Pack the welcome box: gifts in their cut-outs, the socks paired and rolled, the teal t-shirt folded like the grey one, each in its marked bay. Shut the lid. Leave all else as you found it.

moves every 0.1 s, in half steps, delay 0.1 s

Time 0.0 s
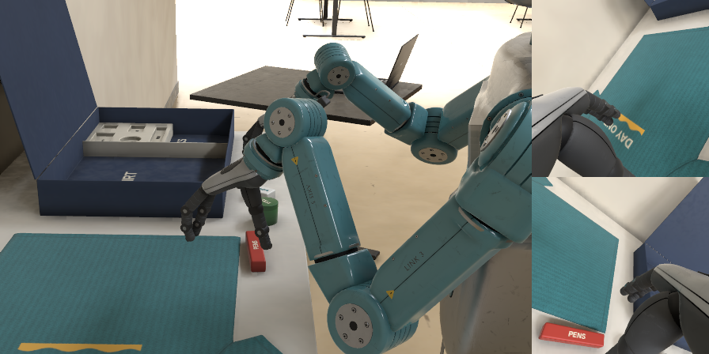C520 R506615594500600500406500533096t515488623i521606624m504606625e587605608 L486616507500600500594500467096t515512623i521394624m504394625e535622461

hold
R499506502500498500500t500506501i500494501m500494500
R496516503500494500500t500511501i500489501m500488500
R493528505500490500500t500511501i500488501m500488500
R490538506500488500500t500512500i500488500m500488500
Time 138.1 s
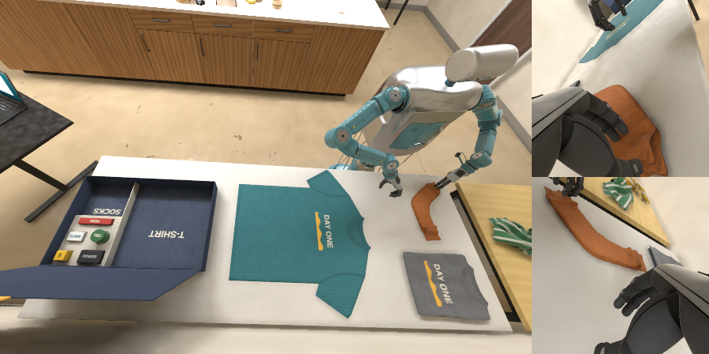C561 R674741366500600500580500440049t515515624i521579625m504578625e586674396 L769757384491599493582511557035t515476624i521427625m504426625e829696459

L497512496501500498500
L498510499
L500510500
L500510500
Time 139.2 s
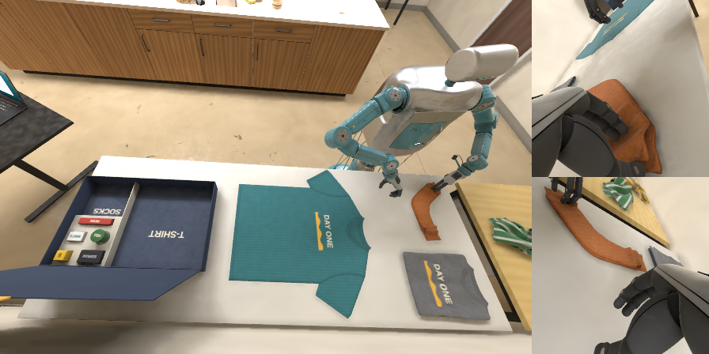C561 R674741366500600500580500440049t515515624i521579625m504578625e586674396 L768761383492599494582510557040t515481625i521426626m504426625e826699459

L496502496t500494500i500507500m500505500
L496500496t500495500i500507500m500505500
L495500497t500495500i500507500m500505500
L495500497t500495500i500507500m500505500
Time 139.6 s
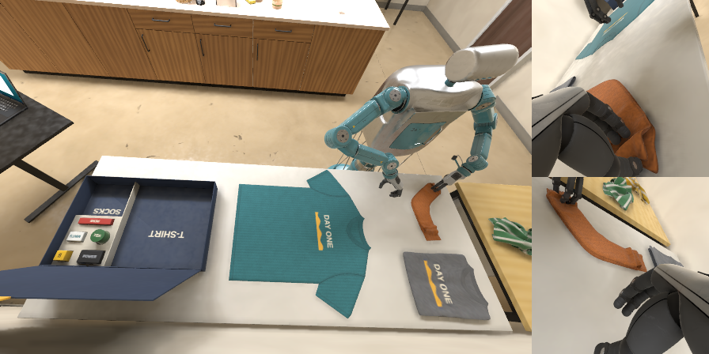C561 R674741366500600500580500440049t515515624i521579625m504578625e586674396 L768761383492599494582510557028t515475625i521433626m504431625e826700458

L495500497t500495500i500507499m500505500
L496502496t500495500i500507499m500505500
L496502496t500495500i500507500m500505500
L495500497t500495500i500505500m500505500
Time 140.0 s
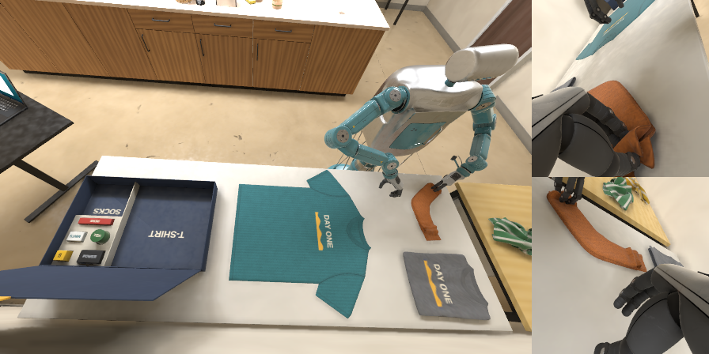C561 R674741366500600500580500440049t515515624i521579625m504578625e586674396 L766761382491599494582510557014t516468625i521442625m504438625e825701457

L496500498t500495500i500506500m500505500
L496500496t500494500i500507499m500505500
L496500496t500494500i500507499m500505500
Lt500492499i500506498m500505500
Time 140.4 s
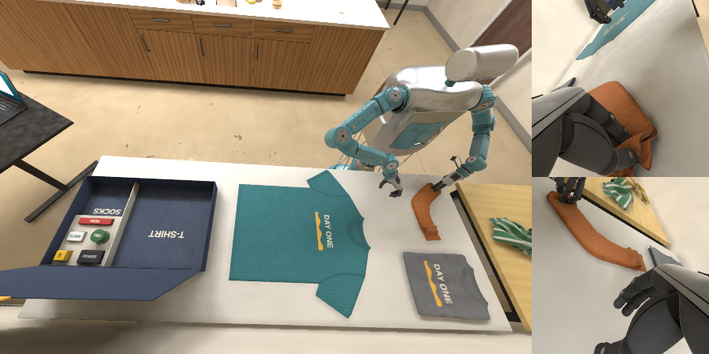C561 R674741366500600500580500440049t515515624i521579625m504578625e586674396 L765761381491599494582510557004t515464625i521447626m504444626e824702457

L498502499t500496499i500503499m500506500
L498502499i500503499m500506499
Lm500507499
Lt501484495i499508497m500504497
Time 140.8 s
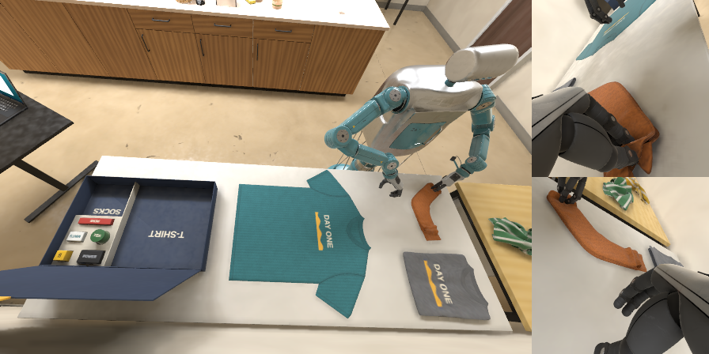C561 R674741366500600500580500440049t515515624i521579625m504578625e586674396 L765761381491599494582510557001t515465626i522450626m504449626e824702456

Lt502473491i498514494m500506496
Lt504466486i497519491m501508494
hold
hold
Lt503468486
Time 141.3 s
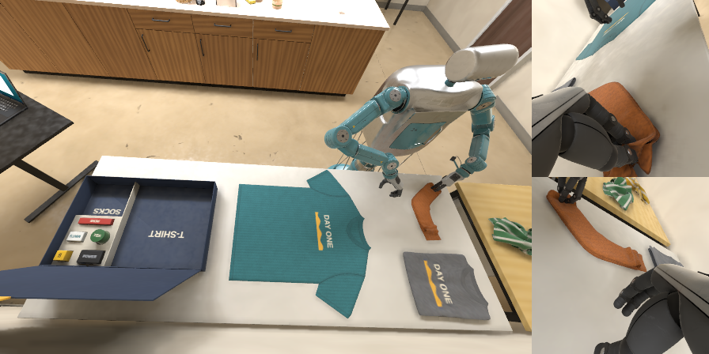C561 R674741366500600500580500440049t515515624i521579625m504578625e586674396 L765761381492599494582510557000t515463626i522450626m505450625e824703456

hold
L498500499501500498500
L498496499504500496500
L496492498506500492500
L495488497508500488500
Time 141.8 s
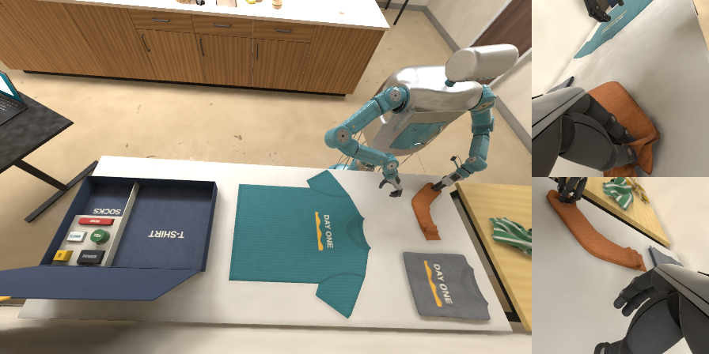C561 R674741366500600500580500440049t515515624i521579625m504578625e586674396 L765761381494600496582507557000t515463626i522449626m505449625e824703456

L495486497509500487500
L497484496510500485500
L496484496510500485500
L496486496512500486500
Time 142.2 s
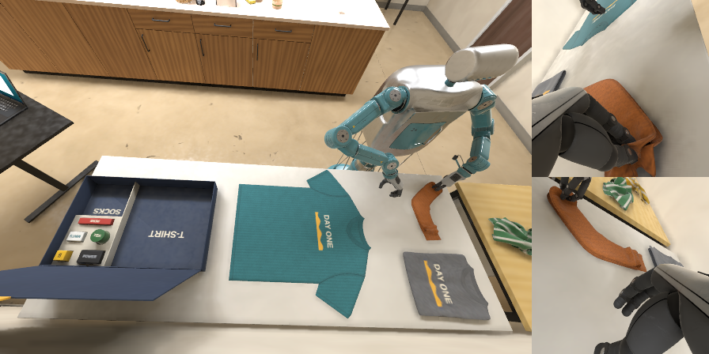C561 R674741366500600500580500440049t515515624i521579625m504578625e586674396 L764758381504600503582495557000t515463626i522449626m505449625e823704451

L494488495512500486500
L492490494510500485500
L488492492510500485500
L487492491512500486500
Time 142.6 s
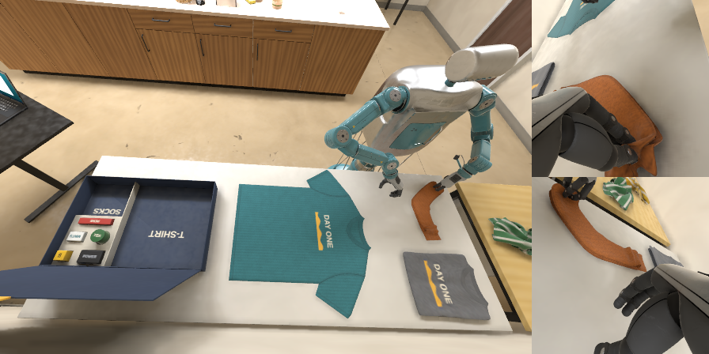C561 R674741366500600500580500440049t515515624i521579625m504578625e586674396 L763755380515598510581482556000t515463626i522450626m505449625e820707444

L487492491512500486500
L487494491509500487500
L489494490510500485500
L488494492510500485500
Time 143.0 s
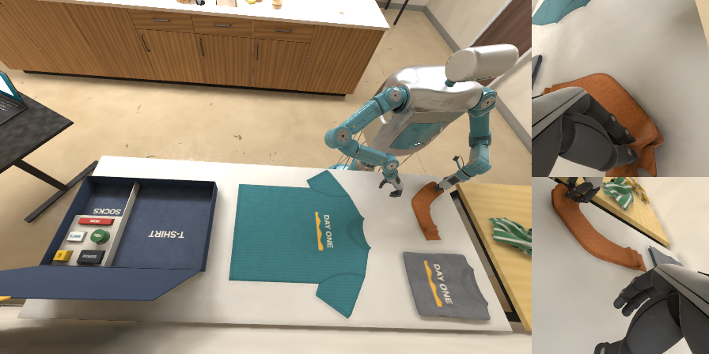C561 R674741366500600500580500440049t515515624i521579625m504578625e586674396 L761754378525595518578469555000t515463626i522450626m505450625e815710435

L487494491512500486500
L485496490512500486500
L486498488510500485500
L486502488510500485500
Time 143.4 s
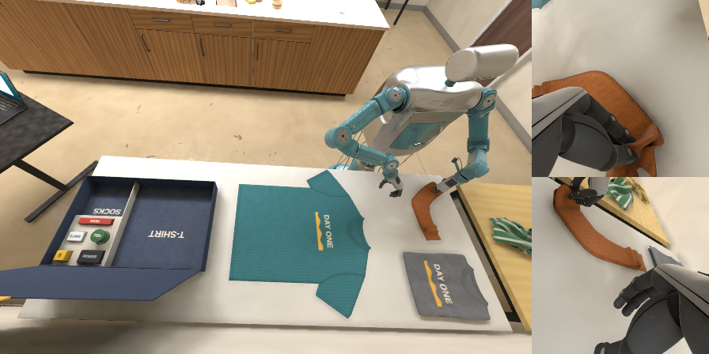C561 R674741366500600500580500440049t515515624i521579625m504578625e586674396 L758753376536590525574456552000t515463626i522450626m505450625e809712426

L485504490509500487500m500509496
L485506490509500487500
L485506490512500486500
L483506489512500486500
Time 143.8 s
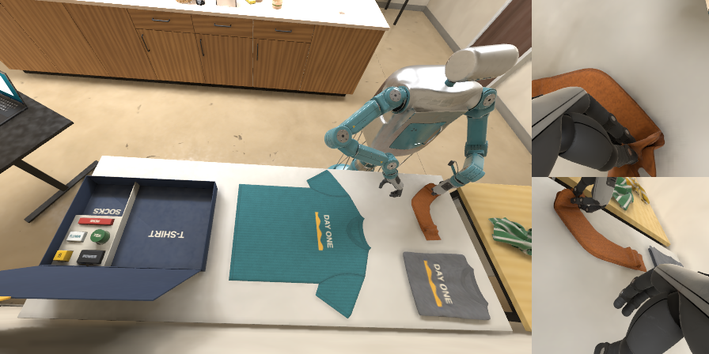C561 R674741366500600500580500440049t515515624i521579625m504578625e586674396 L755753374545584532568445548000t515463626i522450626m504450625e802713418

L483508489510500485500e472492462
L486512488510500485500e477488462
L487514489509500487500e477488466
L487518491508500488500e476490472
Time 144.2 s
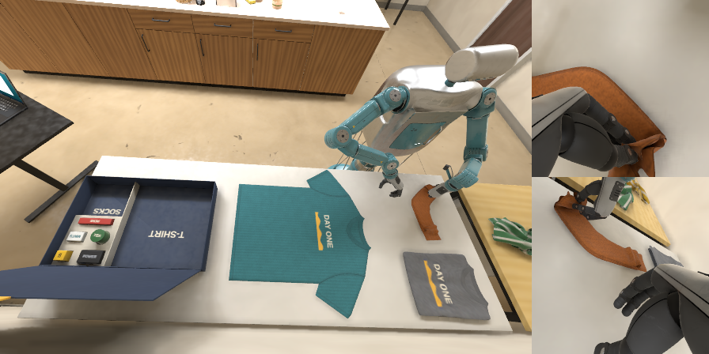C561 R674741366500600500580500440049t515515624i521579625m504578625e586674396 L753755372554575538561434543000t515463626i522450626m504450625e796711410

L490516493507500490500e482490478
L494512495505500494500e489492481
L496508498502500496500e495494488
hold
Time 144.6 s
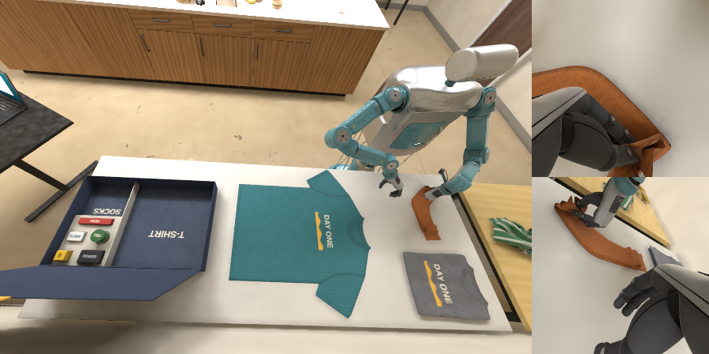C561 R674741366500600500580500440049t515515624i521579625m504578625e586674396 L751758371558570542557428540000t515463626i522450626m504450625e792709405

hold
L500500500
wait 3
L498500499t503471488i497517492m500506496
L496500498t502485494i498505497m500498498
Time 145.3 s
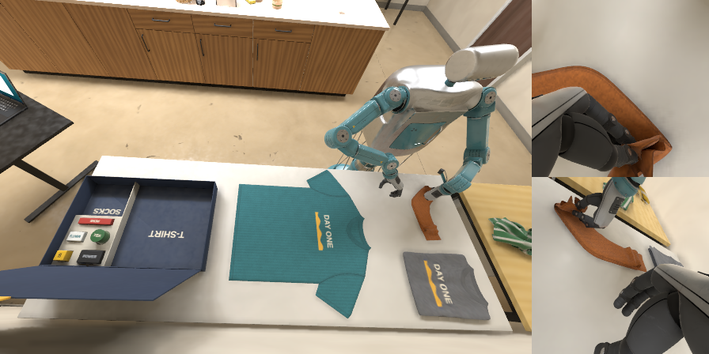C561 R674741366500600500580500440049t515515624i521579625m504578625e586674396 L751758371559570541557428540000t515463626i522450626m504450625e792709404

L495498497t501501498i499492500m500490500
L496498496t500507499i499489500m500487501
L492498494t501510499i500487499m500488501
L490498493t500508500m500494500
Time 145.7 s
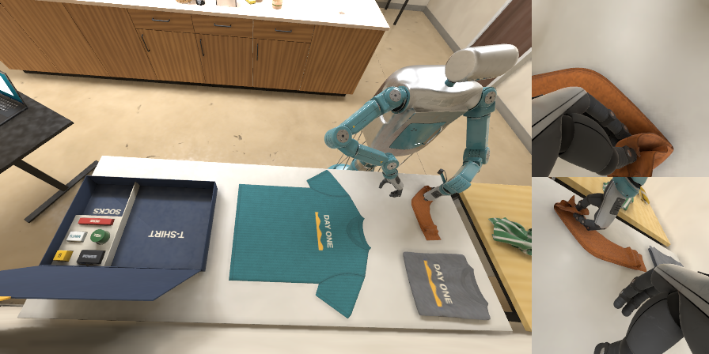C561 R674741366500600500580500440049t515515624i521579625m504578625e586674396 L750758370559570541557428540006t515463624i521444625m504442625e791709404

L488496492t500503500i500497500
L485496490m500501500
L484492488499500502500
L484490488t500499500
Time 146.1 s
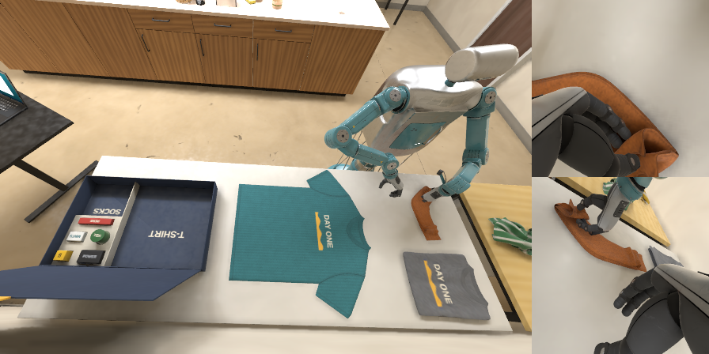C561 R674741366500600500580500440049t515515624i521579625m504578625e586674396 L747757369559570541557428540020t515471624i521436625m504436625e788708402

L488494492499500502500
hold
hold
hold
hold
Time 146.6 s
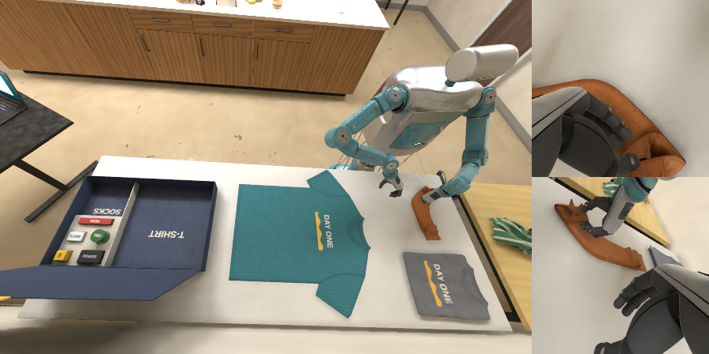C561 R674741366500600500580500440049t515515624i521579625m504578625e586674396 L745756367558570541558429541018t515470624i521436625m504437625e786708401

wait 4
L500490500497500505500t500505500i500496500m500495500
L500480500492500512500t500510500i500490500m500489500
L500472500488500516500t500513500i500487500m500487500
L500468500485500522500
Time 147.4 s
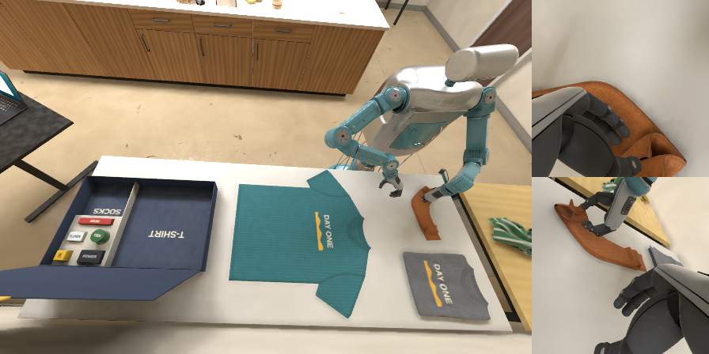C561 R674741366500600500580500440049t515515624i521579625m504578625e586674396 L745753367554575538561434543031t515476624i521430625m504430625e788708402

L505474503484500523500m500495500
L510482507484500523500
L515490510484500523500
L517496511484500523500
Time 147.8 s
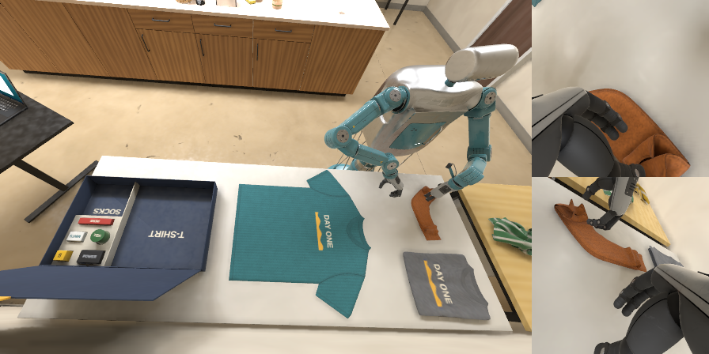C561 R674741366500600500580500440049t515515624i521579625m504578625e586674396 L746749367540587528571451550045t515483624i521423625m504423625e797708408

L518498513484500523500
L518498513484500523500
L518498513484500523500
L518498513484500523500
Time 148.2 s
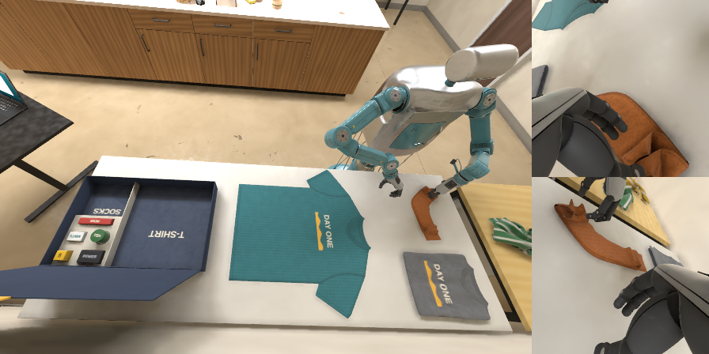C561 R674741366500600500580500440049t515515624i521579625m504578625e586674396 L749748369524596517578471555046t515483624i521423625m504423625e807709419

L518500513484500523500
L519500512484500523500
L518500513483500525500
L518500513484500523500
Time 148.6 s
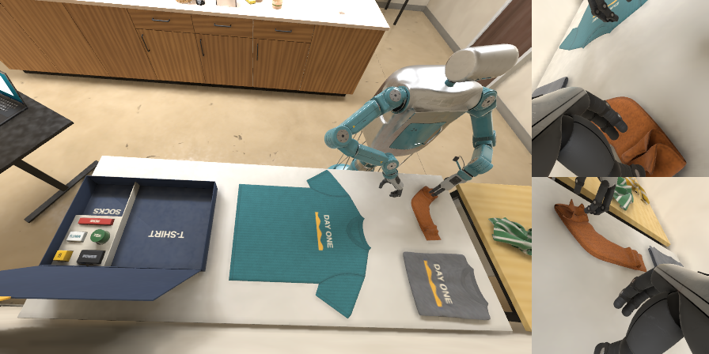C561 R674741366500600500580500440049t515515624i521579625m504578625e586674396 L752748372507600505582492557046t515483624i521423625m504423625e817707432

L517500511485500522500
L513500509487500518500
L510500507489500513500
L509500504493500510500
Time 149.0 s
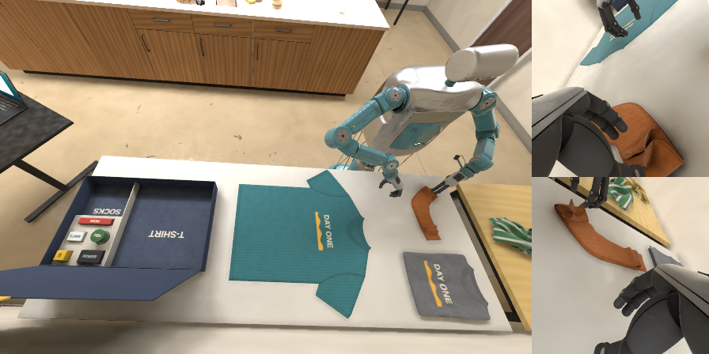C561 R674741366500600500580500440049t515515624i521579625m504578625e586674396 L755748374492600494581510557046t515483624i521423625m504423625e824703443

L505500503
hold
hold
L503506504498500504500t500497500i500503500m500502500
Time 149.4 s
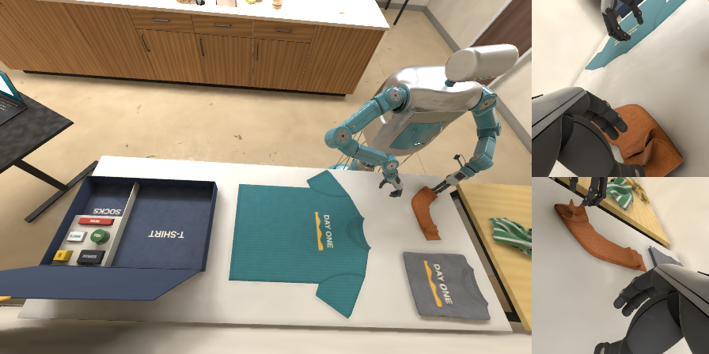C561 R674741366500600500580500440049t515515624i521579625m504578625e586674396 L755748374489599492581514557046t515483624i521423625m504423625e825701446

L508512506496500507500t500495500i500505500m500505500
L514520512494500508500i500505500
L516524512492500512500t500496500i500505500m500505500
L518526513492500512500t500501500i500501500m500500501
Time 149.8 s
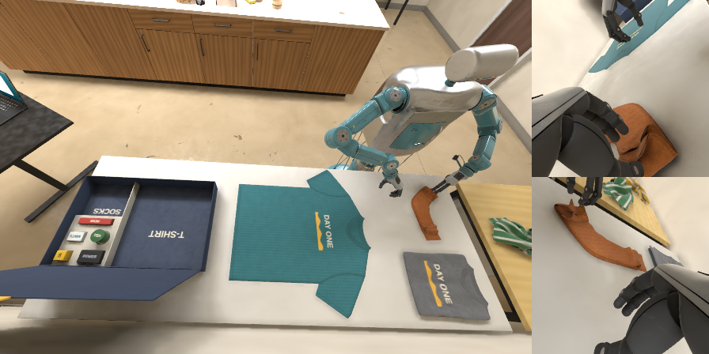C561 R674741366500600500580500440049t515515624i521579625m504578625e586674396 L757751376484598489580520556037t515479624i521428625m504427625e827699449

L517528511492500512500t500494499i500504499m500502500
L510528507494500508500t500499500i500501500m500502500
L504526502496500504500t500497500i500503500
L496520498t501490498i500508499m500505499
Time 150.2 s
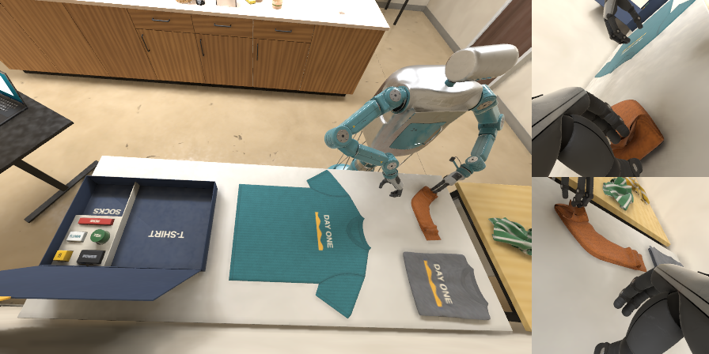C561 R674741366500600500580500440049t515515624i521579625m504578625e586674396 L760756377477596484578528555031t515476624i521431625m504429625e828697454

L495516497t500499500i500501500m500501500
L496512496t500502501i500497500m500499500
L496508496i500495501
L495506497
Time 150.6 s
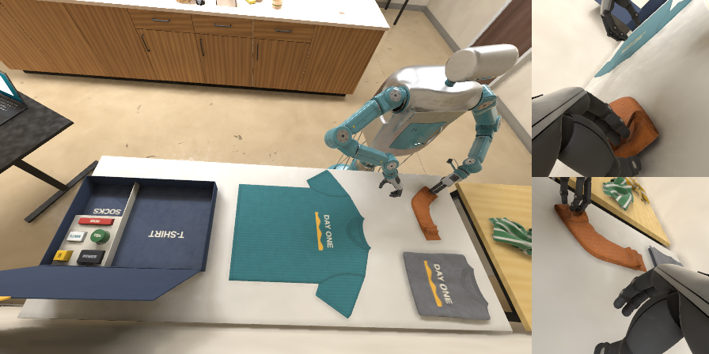C561 R674741366500600500580500440049t515515624i521579625m504578625e586674396 L759760376476596483578529555028t515474624i521432625m504431625e827699453

L496506498
hold
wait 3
L498502499t500497500i500503500m500502500
L496502498t500494500i500506500m500505500
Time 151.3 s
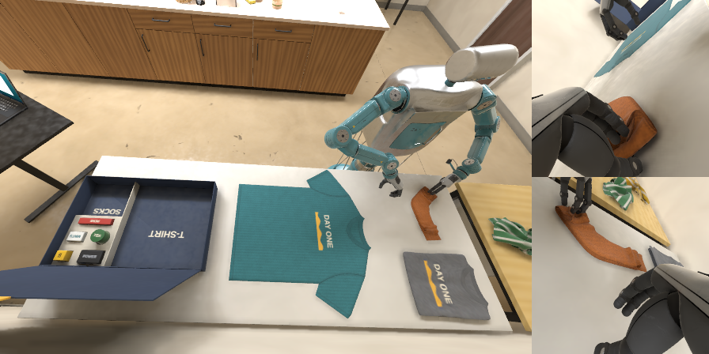C561 R674741366500600500580500440049t515515624i521579625m504578625e586674396 L758760376476596483578529555030t515476624i521431626m504430625e826700453

L496502498
L497500496t500495500i500506500m500505500
L497498496t500496500i500506500m500505500
L496498498t500496500i500506500m500505500
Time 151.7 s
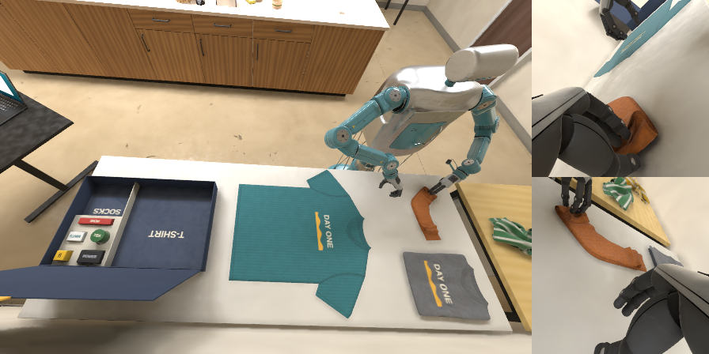C561 R674741366500600500580500440049t515515624i521579625m504578625e586674396 L757760376476596483578529555019t516470624i521436626m504435625e826701453

L495500497t500496500i500506500m500505500
L495500497t500495500i500507500m500505500
L496500498t499495500i500507500m500505500
L496498498t499495500i500508499m500505500
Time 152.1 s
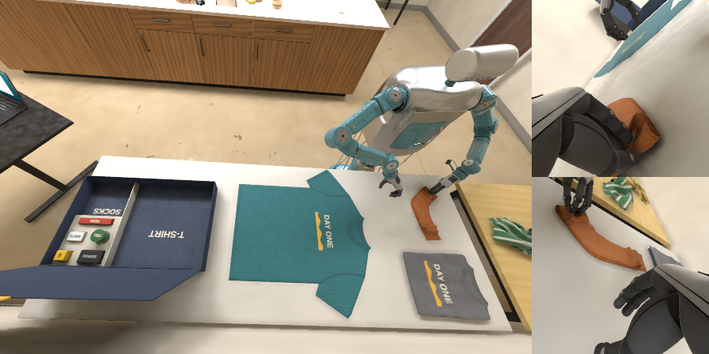C561 R674741366500600500580500440049t515515624i521579625m504578625e586674396 L756760375476596483578529555009t516466625i521443626m504441625e825702452

L497500496t500494500i500509498m500505500
L497500496t500493499m500505500
Lt500491499m500506500
Lt500496499i499503499m500506500
